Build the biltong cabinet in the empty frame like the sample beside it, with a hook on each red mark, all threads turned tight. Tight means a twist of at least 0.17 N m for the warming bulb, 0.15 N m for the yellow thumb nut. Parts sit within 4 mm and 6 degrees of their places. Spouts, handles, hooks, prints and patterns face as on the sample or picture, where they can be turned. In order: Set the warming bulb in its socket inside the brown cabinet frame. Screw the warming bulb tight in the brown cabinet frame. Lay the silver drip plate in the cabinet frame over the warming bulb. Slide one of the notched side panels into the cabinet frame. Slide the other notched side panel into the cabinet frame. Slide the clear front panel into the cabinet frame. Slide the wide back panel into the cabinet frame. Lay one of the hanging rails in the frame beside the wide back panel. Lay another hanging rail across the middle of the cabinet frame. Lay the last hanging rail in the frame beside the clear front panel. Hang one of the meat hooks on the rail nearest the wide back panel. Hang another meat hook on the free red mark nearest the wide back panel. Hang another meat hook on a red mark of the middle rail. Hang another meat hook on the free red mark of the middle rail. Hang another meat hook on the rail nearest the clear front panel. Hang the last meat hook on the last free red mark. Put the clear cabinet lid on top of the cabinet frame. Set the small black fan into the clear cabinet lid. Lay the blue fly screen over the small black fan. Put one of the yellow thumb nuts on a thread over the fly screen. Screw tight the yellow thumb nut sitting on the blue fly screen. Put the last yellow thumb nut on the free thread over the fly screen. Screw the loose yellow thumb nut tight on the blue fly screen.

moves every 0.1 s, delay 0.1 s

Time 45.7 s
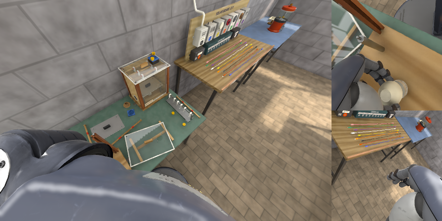C556 R619537306500600500536500593096t515488623i521606624m504606625r487607622l472604602e616503204 L403682258462592491411461477035t515481624i524431625m506431626r490457556l478459551e408587195 E521556

L498500497500546500500e492500506
L498501497500546500500e493500505
L497501497500546501500e495501504
L496500497499546501500t494477494i498513497e497501502
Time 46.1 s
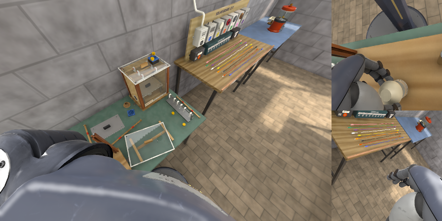C556 R619537306500600500536500593096t515488623i521606624m504606625r487607622l472604602e616503204 L403682258465592517416461538035t519481625i524431625m506432626r490457556l478459551e405587197 E521556

L496501497499546500500e499501501
L496501500500547500500t487478494i499511497e501502500
L498501502500544500500e504503499
L501501504500528500500t485480494i500507498m500514494
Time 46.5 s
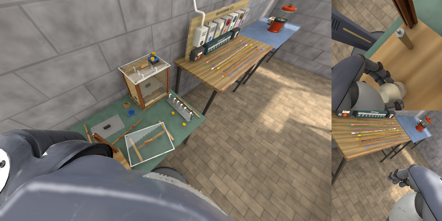C556 R619537306500600500536500593096t515488623i521606624m504606625r487607622l472604602e616503204 L402682257482592535458461582030t524478624i523435625m506431626r490457556l478459551e405586197 E521556

Lt483482495i499504499e502503501
hold
L508501504501501499500
hold
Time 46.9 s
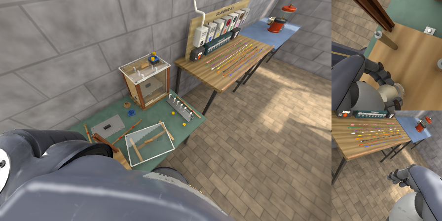C556 R619537306500600500536500593096t515488623i521606624m504606625r487607622l472604602e617503204 L401682256490592537480462590025t524475623i523438624m506431626r490457556l478459551e406587196 E521556

hold
L501499501500500500500
hold
Lt485484495i501501500m500515495
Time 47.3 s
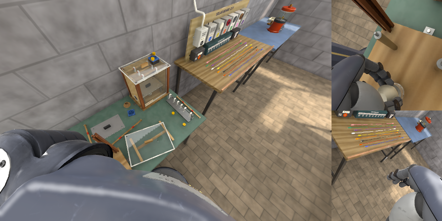C556 R619537306500600500536500593096t515488623i521606624m504606625r487607622l472604602e617503204 L400682256490592537480461590025t522474624i523439624m506431625r490457556l478459551e405586196 E521556

Lt487485495i500503499m500514495
L501500500500500500500
hold
hold
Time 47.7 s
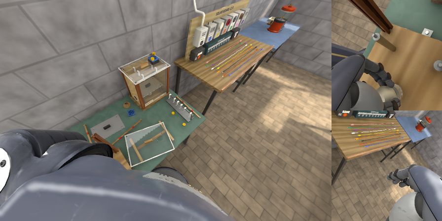C556 R619537306500600500536500593096t515488623i521606624m504606625r487607622l472604602e616503204 L399682256490592537480462590022t518474624i523442623m506432625r490457556l478459551e405586196 E521556

Lt490487495m500512495
Lt493488496m500511496
Lt495494498m500506498
Lt500500501m499500500
Lt500501500i500498500m499498500
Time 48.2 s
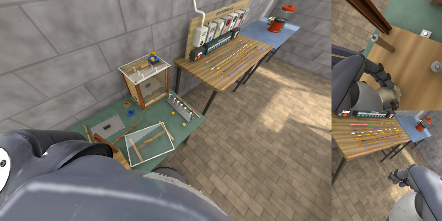C556 R619537306500600500536500593096t515488623i521606624m504606625r487607622l472604602e616503204 L399682256490593536481462591022t516475623i523443622m507433625r490457556l478459551e404586196 E521556

Lt499502500i500497500m499497500
Lt498503500i500495501m500496500
L502500501t497508500i501487502m500490500r500501502l500501501
Lt496516500i501480502m500487500r500503504l500501503
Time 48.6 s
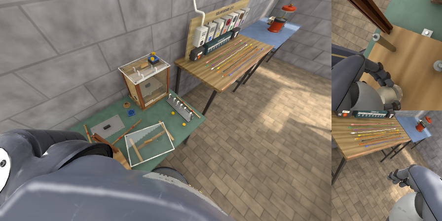C556 R619538306500600500536500593096t515488623i521606624m504606625r487607622l472604602e616503204 L399682256490593537481462590030t518479624i523439623m506429625r490457556l478459551e404586196 E521556

Lt496517500i501482502r500502507l501503504
Lt498507500i500488501r500500504l501501505
Lt500499500r500500503
Lr500500502l500500502
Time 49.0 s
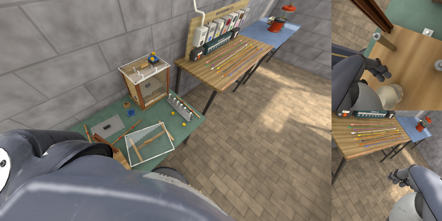C556 R619538306500600500536500593096t515488623i521606624m504606625r487607622l472604602e616503204 L399682256490592537480462590061t514493624i524418625m506417625r490459562l478461556e404586196 E521556

Li500499500r500500502l500500502
L503496502501500499500r500500502e511504495
L509490504r500500502l501500502e518506492
L510481504501500499500e520504491
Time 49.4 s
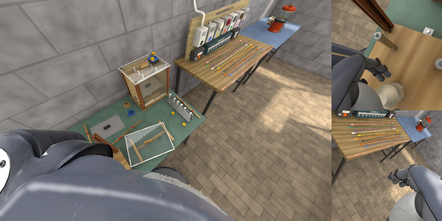C556 R619538306500600500536500593096t515488623i521606624m504606625r487607622l472604602e616503203 L401681256491592538480461590059t515490624i524417625m506417625r490459565l478461558e406586195 E521556

L505474503e520501490
L501475501e516500492
L500481501499500501500e509500496
L500489501e504501499
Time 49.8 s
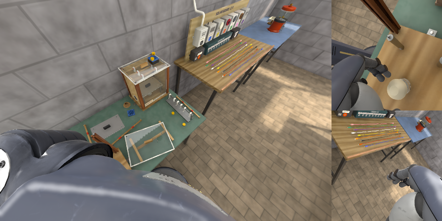C556 R619538306500600500536500593096t515488623i521606624m504606625r487607622l472604602e616503204 L402670257491592538480461590059t515490624i524417625m506417625r490459566l479461559e414587192 E521556

hold
hold
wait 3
Lt500501500i500498500m500501500
Lt500506501i498492501m499513495
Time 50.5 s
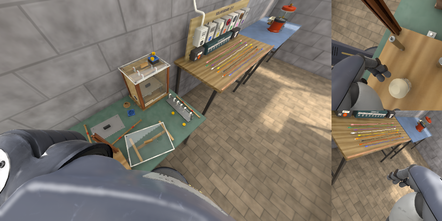C556 R619537306500600500536500593096t515488623i521606624m504606625r487607622l472604602e616503204 L403669258491592537480461590059t515490624i524417625m506417625r490459566l479461559e415587191 E521556

Lt500514501i495485501m499533477
Lt500518499i494483499m500536459
Lt500515498i493487497m499524458
Li498493498m500508477
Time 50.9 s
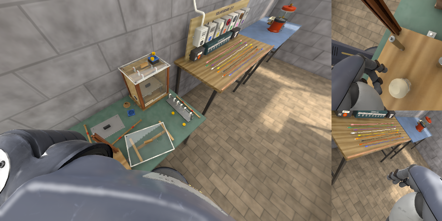C556 R619538306500600500536500593096t515488623i521606624m504606625r487607622l472604602e616503204 L403669258491592537480461590065t515506625i519399626m505453593r490459566l479461559e415587191 E521556

Li498497499m501501490
Lm501500495
hold
L497499503500499499500t500492501i499508501m500500498
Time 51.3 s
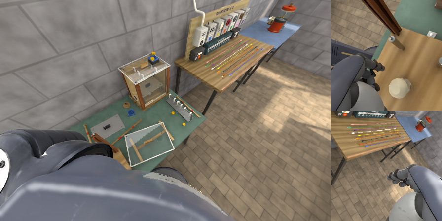C556 R619537306500600500536500593096t515488623i521606624m504606625r487607622l472604602e616503204 L403669258491592537480461590071t515512623i516395624m506456575r490459566l479461559e415587191 E521556

L492497509500498499500t501494502i500506502e488502507
L485491514500495500500t500477504i500523504m500500498r500500498l500500498e476498512
L477483517499492500500t500496500i500500499m500500501r500501500l500500501
L470475516498488499500t500500499m500500501l500500501
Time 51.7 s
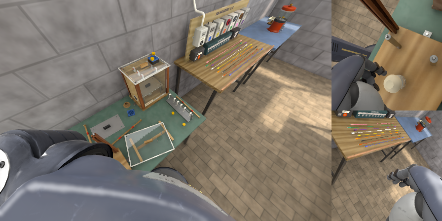C556 R619538306500600500536500593096t515488623i521606624m504606625r487607622l472604602e616503204 L398666262489592537475462589049t515498627i515411628m506456573r490459565l479461559e409587194 E521556

L465469515497485498500t500507498i500492498m500500501
L463466512497483498500t500489501i500512501m500500499r500500499l500500499e479501516
L464466510497482499500t501470500i502531500m500500497r500500497l501500497e482501515
L466470511497482499500t500494500i500505500m500500499r500499500l500500499e481502518
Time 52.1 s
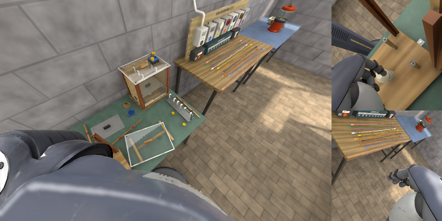C556 R619537306500600500536500593096t515488623i521606624m504606625r487607622l472604602e616503204 L383652268484594530454466582046t515495626i515412627m506456574r490460565l478461559e399587200 E521556

L467474514497482498500t500513498i500486498m500500501r500500502l500500501e479503522
L468481520497482498500r500500502
L471490527497482498500r500500501
L477500531498482497500
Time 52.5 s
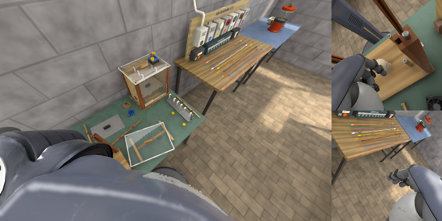C556 R619538306500600500536500593096t515488623i521606624m504606625r487607622l472604602e616503204 L369643275480596520433472568054t515500625i515406626m506456574r490460566l478461559e390588210 E521556

L482508534498482497500
L488514534498482498500e485509535
L492518534498482498500e485503532
L494521532499482497500e490505530
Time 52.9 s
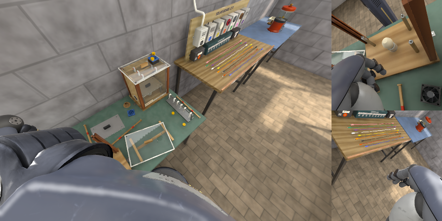C556 R619538306500600500536500593096t515488623i521606624m504606625r487607622l472604602e616503203 L362647289480597511416477548057t515502624i515405625m506456574r490460566l478461560e383593226 E521556

L496522531499482497500
L498523530499482497500e496509528
L500524530500482497500e495505525
L501525530500482497500e498507525
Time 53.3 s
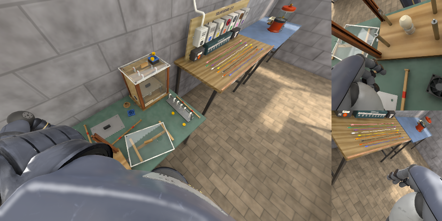C556 R619538306500600500536500593096t515488623i521606624m504606625r487607622l472604602e616503203 L361657302483598504404483524057t515502624i515405625m506456574r490460566l478461560e379596239 E521556

L501526529500482496500
L502526530501482496500
L502526530501482497500
L503527532501482497500
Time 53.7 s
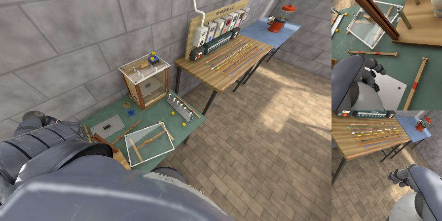C556 R619537306500600500536500593096t515488623i521606624m504606625r487607622l472604602e616503204 L362668315488599500401488497057t515502624i515405625m506456574r490460566l478461560e380600251 E521556

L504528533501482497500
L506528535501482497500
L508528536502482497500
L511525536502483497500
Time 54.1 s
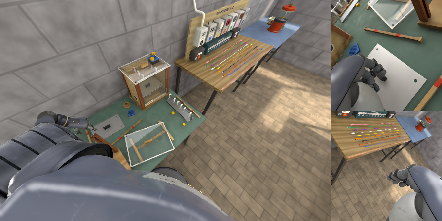C556 R619537306500600500536500593096t515488623i521606624m504606625r487607622l472604602e616503204 L364680329494600498405493470057t515502624i515405625m506456574r490460566l478461560e384606265 E521556

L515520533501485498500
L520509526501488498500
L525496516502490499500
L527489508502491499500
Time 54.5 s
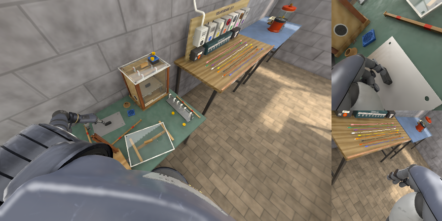C556 R619538306500600500536500593096t515488623i521606624m504606625r487607622l472604602e616503203 L371687342498600498413497451057t515502624i515405625m506456574r490460566l478461560e390610275 E521556

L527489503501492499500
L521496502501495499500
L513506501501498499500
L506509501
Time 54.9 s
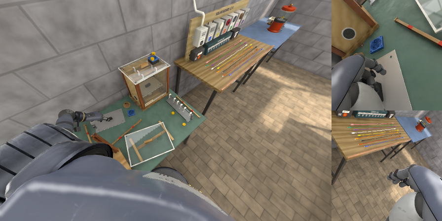C556 R619538306500600500536500593096t515488623i521606624m504606625r487607622l472604602e616503204 L381684344499600500418499443057t515502624i515405625m506456574r490460566l478461560e394615267 E521556

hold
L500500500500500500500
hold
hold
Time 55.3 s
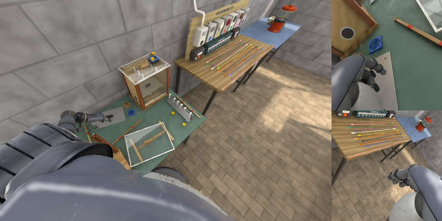C556 R619537306500600500536500593096t515488623i521606624m504606625r487607622l472604602e616503203 L382686344499600500418500442057t515502624i515405625m506456574r490460566l478461560e395616266 E521556

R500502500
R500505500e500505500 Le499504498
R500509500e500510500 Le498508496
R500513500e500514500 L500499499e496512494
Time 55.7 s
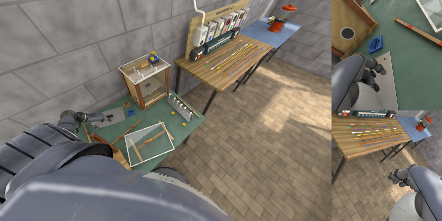C556 R619538306500600500536500593096t515488623i521606624m504606625r487607622l472604602e616502203 L382684344499600500418500442057t515502624i515405625m506456574r490460566l478461560e395615266 E521556

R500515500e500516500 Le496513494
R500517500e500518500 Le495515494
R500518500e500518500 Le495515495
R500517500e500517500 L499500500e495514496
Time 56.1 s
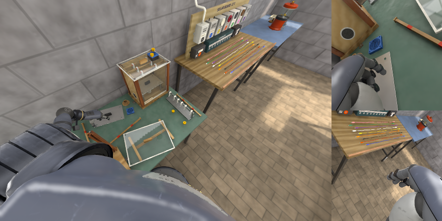C556 R619538306500600500536500593096t515488623i521606624m504606625r487607622l472604602e616502204 L382677344499600500418500442057t515502624i515405625m506456574r490460566l478461560e393614263 E521556

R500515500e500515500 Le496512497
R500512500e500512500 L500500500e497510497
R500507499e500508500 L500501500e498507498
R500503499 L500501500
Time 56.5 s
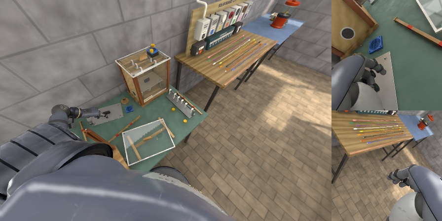C556 R619538306500600500536500593096t515488623i521606624m504606625r487607622l472604602e616502204 L382671344499600500418500442057t515502624i515405625m506456574r490460566l478461560e392613262 E521556

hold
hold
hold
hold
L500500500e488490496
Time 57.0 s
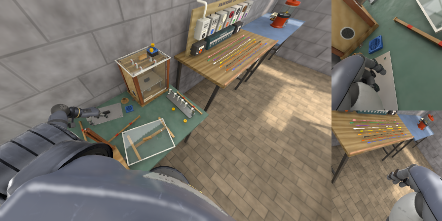C556 R619538305500600500536500593096t515488623i521606624m504606625r487607622l472604602e616503203 L382671344499600500418500442057t515502624i515405625m506456574r490460566l478461560e391613262 E521556

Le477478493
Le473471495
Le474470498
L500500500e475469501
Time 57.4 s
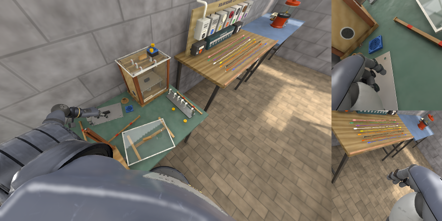C556 R619538306500600500536500593096t515488623i521606624m504606625r487607622l472604602e616503203 L382671344499600500418499442057t515502624i515405625m506456574r490460566l478461560e384606260 E521556

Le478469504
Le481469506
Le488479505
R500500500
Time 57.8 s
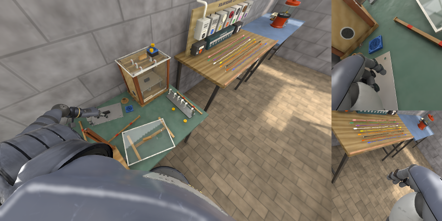C556 R619538305500600500536500593096t515488623i521606624m504606625r487607622l472604602e616503203 L382671344499600500418499442057t515502624i515405625m506456574r490460566l478461560e374592262 E521556

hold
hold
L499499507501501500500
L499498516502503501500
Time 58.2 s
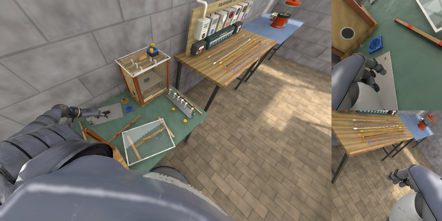C556 R619538306500600500536500593096t515488623i521606624m504606625r487607622l472604602e616503204 L382671344499600500418500442057t515502624i516405625m506456574r490460566l478461560e373590262 E521556

L499497524502506502500
L499495528503508502500
L499493530504510502500
L499493529504510502500
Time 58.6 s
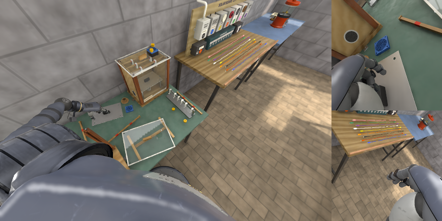C556 R619538306500600500536500593096t515488623i521606624m504606625r487607622l472604602e616503203 L382669355497600505413500451057t515502624i515405625m506456574r490460566l478461560e375591271 E521556

L499497529504510502500
L499501526504508501500
L499507518503506501500
L500510509
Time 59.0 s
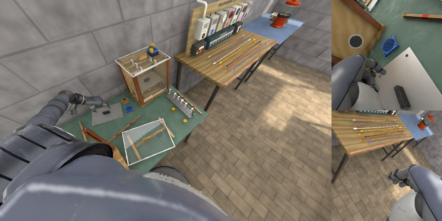C556 R619538306500600500536500593096t515488623i521606624m504606625r487607622l472604602e616503203 L381668367496599511407501463057t515502624i515405625m506456574r490460566l478461560e380594284 E521556

L501507503
hold
hold
hold
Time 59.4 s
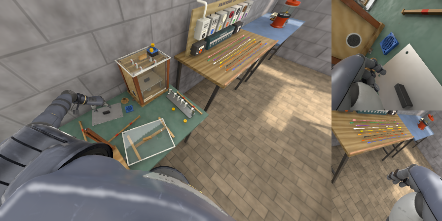C556 R619538306500600500536500593096t515488623i521606624m504606625r487607622l472604602e616503204 L381671368496599511407500464057t515502624i515405625m506456574r490460566l478461560e383595288 E521556

L499507500500501500500t500495500i500505500
L499515501t500494500
L500519500i500505500
L501518500t500495500i500506500
